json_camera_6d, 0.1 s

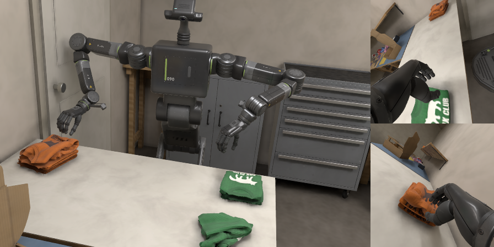R -557 40 1773, -27 95 -13, -32 -22 -92, 30, tips 15 24 124, 21 69 126, 4 69 125, -12 69 122, -28 71 109. L 183 106 1619, -6 93 37, 95 -5 29, 40, tips 15 -19 125, 21 -74 126, 4 -75 125, -13 -75 122, -28 -76 110. Base. Camera 1590, 7 -93 -37
{"right": {"position": [-0.557, 0.040, 1.773], "rotation": [0.907, 0.210, -0.365, -0.319, -0.223, -0.921], "gripper": 0.030, "thumb": [0.015, 0.024, 0.124], "index": [0.021, 0.069, 0.126], "middle": [0.004, 0.069, 0.125], "ring": [-0.012, 0.069, 0.122], "little": [-0.028, 0.071, 0.109]}, "left": {"position": [0.183, 0.106, 1.619], "rotation": [-0.293, -0.369, 0.882, 0.954, -0.053, 0.295], "gripper": 0.040, "thumb": [0.015, -0.019, 0.125], "index": [0.021, -0.074, 0.126], "middle": [0.004, -0.075, 0.125], "ring": [-0.013, -0.075, 0.122], "little": [-0.028, -0.076, 0.110]}, "base": [0.000, 0.000, 0.000]}

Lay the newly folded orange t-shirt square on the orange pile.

{"right": {"position": [-0.558, 0.021, 1.763], "rotation": [0.914, 0.208, -0.349, -0.322, -0.151, -0.935], "gripper": 0.030, "thumb": [0.015, 0.024, 0.124], "index": [0.021, 0.069, 0.125], "middle": [0.004, 0.069, 0.125], "ring": [-0.012, 0.069, 0.122], "little": [-0.028, 0.072, 0.109]}, "left": {"position": [0.183, 0.106, 1.619], "rotation": [-0.293, -0.370, 0.881, 0.954, -0.054, 0.295], "gripper": 0.040, "thumb": [0.015, -0.019, 0.125], "index": [0.021, -0.074, 0.126], "middle": [0.004, -0.075, 0.125], "ring": [-0.012, -0.074, 0.122], "little": [-0.028, -0.077, 0.110]}, "base": [0.000, 0.000, 0.000]}
